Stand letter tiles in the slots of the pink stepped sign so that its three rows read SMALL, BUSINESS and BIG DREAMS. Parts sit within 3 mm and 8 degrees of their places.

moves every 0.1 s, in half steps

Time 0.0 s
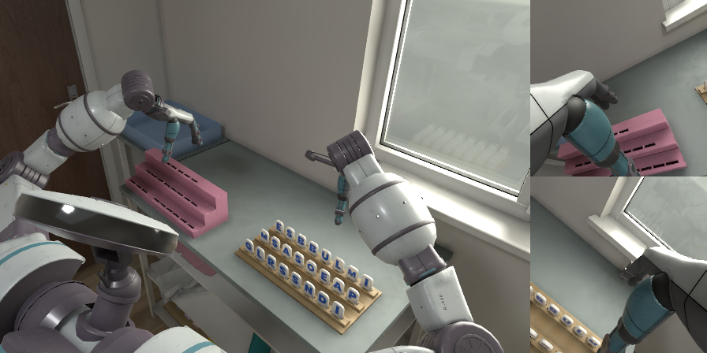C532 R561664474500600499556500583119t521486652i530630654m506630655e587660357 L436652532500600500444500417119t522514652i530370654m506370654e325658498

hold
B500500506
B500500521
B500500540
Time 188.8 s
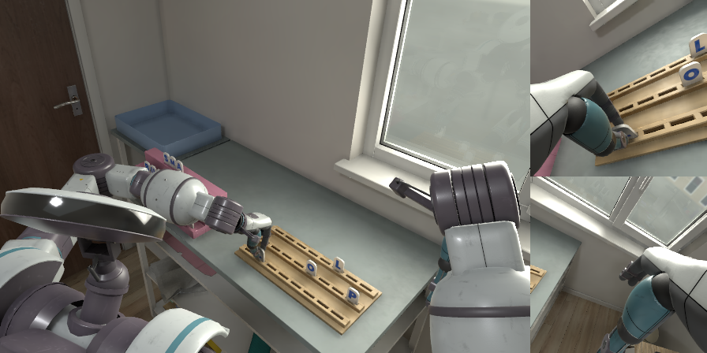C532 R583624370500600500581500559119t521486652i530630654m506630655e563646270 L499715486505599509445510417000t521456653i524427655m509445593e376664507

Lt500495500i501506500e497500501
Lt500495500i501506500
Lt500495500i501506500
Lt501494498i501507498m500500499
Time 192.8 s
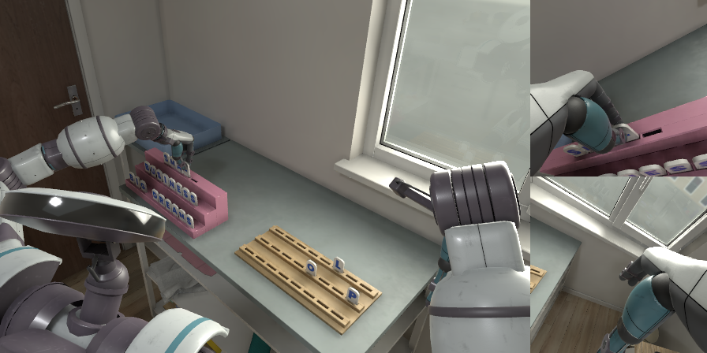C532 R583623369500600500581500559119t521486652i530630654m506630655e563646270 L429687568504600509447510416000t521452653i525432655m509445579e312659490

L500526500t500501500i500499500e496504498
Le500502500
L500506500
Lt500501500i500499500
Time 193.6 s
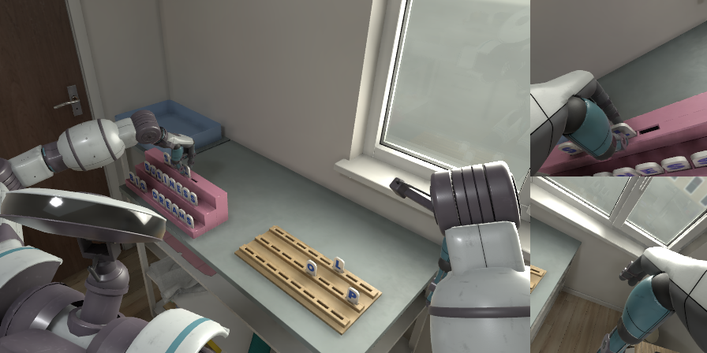C532 R583624369500600500581500559119t521486652i530630654m506630655e563646270 L429690568504600509447510416005t521460652i524424654m509446584e311659489

L503456499t501501500i500498500m500503505
L513440490t501501500i500499500m500502505
L528440480i500499500e523474512
L560460458e534472517
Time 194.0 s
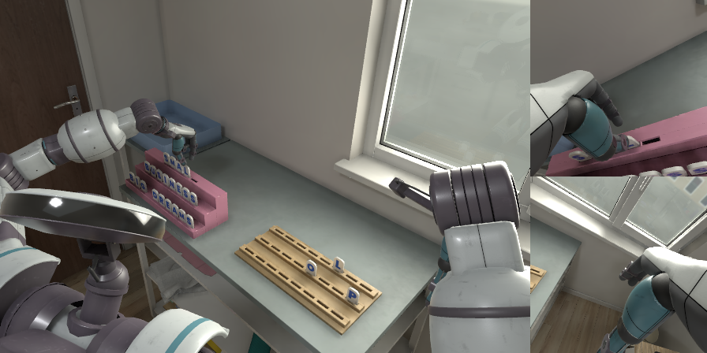C532 R582624369500600500581500559119t521486652i530630654m506630655e563647270 L433679565505599509447510416006t522461653i524422655m509448590e314656491

L587486440m500499502
L607506425t500500501
L611520420e571494533
L614520419500502500500m499499502e573492532
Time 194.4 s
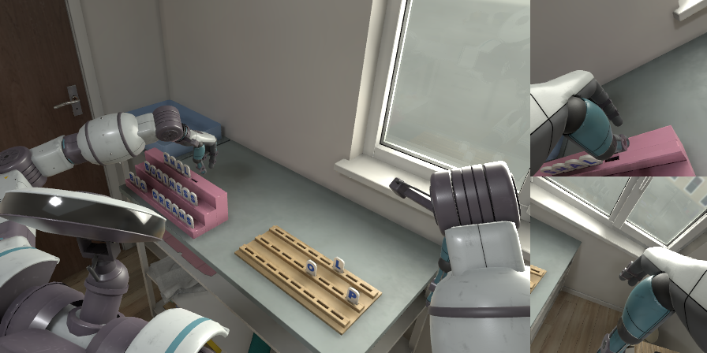C532 R583624369500600500581500559119t521486652i530630654m506630655e563646269 L451679552504599509447510416006t521462653i524422655m509447591e325654496

L614520419e584492532
L614520419m500499501e593496532
L613520421e596496529
L614524419e600500526
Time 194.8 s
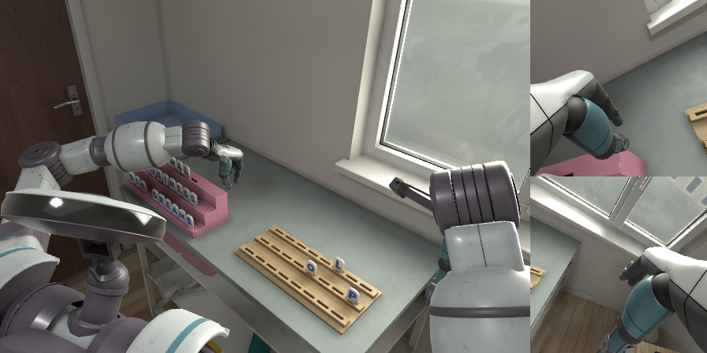C532 R583623369500600500581500559119t521486652i530630654m506630655e563647270 L477684533505599509446510416007t521461654i524422655m509446593e343652503

L613524421e606500522
L614526419e610496518
L613528421e614500513
L613528421e621504507
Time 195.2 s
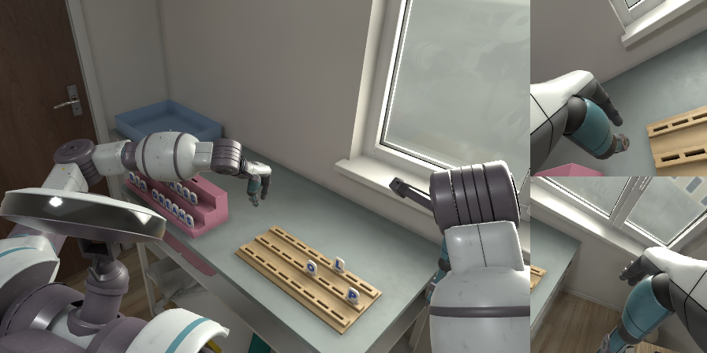C532 R583624369500600500581500559119t521486652i530630654m506630655e563646270 L500689517505599509446510416007t521461654i524422655m509446593e366652506

L613528421e619506502
L611528420e622504495
L611530420e623506488
L612530418e624510482
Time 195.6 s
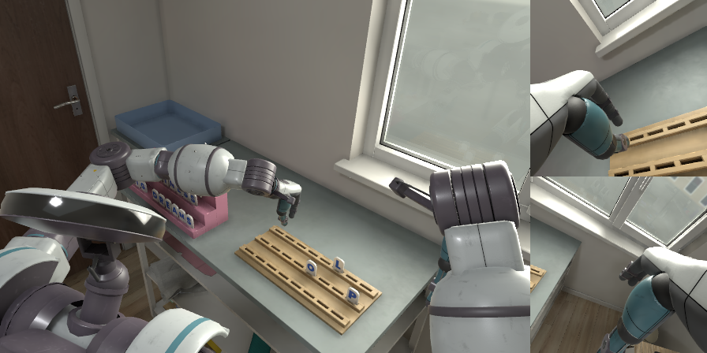C532 R583624369500600500581500559119t521486652i530630654m506630655e563646270 L523696500504600509446510416007t521461654i524422655m509446593e392653505

L613530421501502498500e622510475
L611532420e621510468
L611532422e619516462
Re498500499 L602532427e610516458
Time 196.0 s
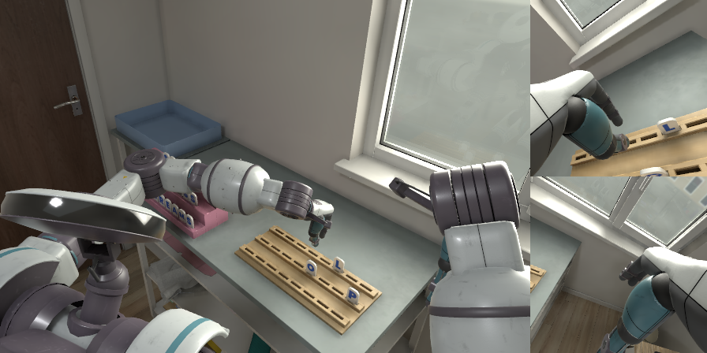C532 R583624369500600500581500559119t521486652i530630654m506630655e563647270 L546702484505599509445510417007t521461654i524422655m509446593e417655499

L589528436e595512458
L566518454
L541512470
L518506488
